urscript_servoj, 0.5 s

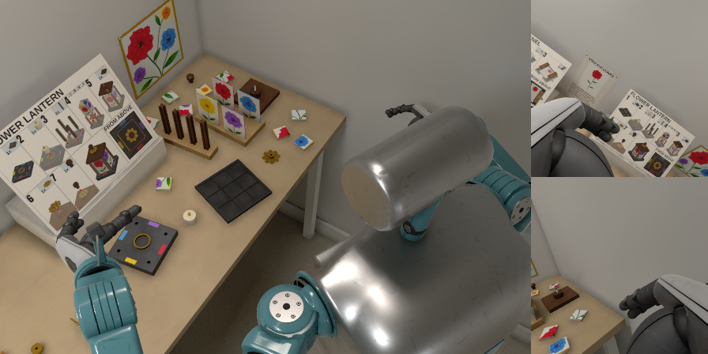R joints -14 43 20 117 56 -45 56, 461 -377 197, 45 65 -62, 82 -57 0, 96, tips 15 -12 123, 21 106 124, 4 106 125. L joints 88 125 -41 126 114 -60 103, 318 428 575, 69 -64 -33, -55 -76 34, 96, tips 15 12 123, 21 -106 124, 4 -106 125. Torso joints 383. Base. Camera -214 423 1279, 52 -30 -80, -51 -86 -2
servoj([-0.2359, 0.7550, 0.3520, 2.0405, 0.9822, -0.7830, 0.9697]) # right
rq_move(0) # right
set_thumb([0.015, -0.012, 0.123]) # right
set_index([0.021, 0.106, 0.124]) # right
set_middle([0.004, 0.106, 0.125]) # right
servoj([1.5427, 2.1892, -0.7122, 2.2025, 1.9958, -1.0528, 1.7952]) # left
rq_move(0) # left
set_thumb([0.015, 0.012, 0.123]) # left
set_index([0.021, -0.106, 0.124]) # left
set_middle([0.004, -0.106, 0.125]) # left
set_torso([0.383])
set_base([0.000, 0.000, 0.0000])

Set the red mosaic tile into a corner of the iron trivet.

servoj([-0.2434, 0.7525, 0.3584, 2.0486, 0.9806, -0.7829, 0.9712]) # right
servoj([1.5497, 2.1941, -0.7159, 2.2017, 2.0020, -1.0556, 1.7880]) # left
set_base([0.120, -0.011, 0.1838])
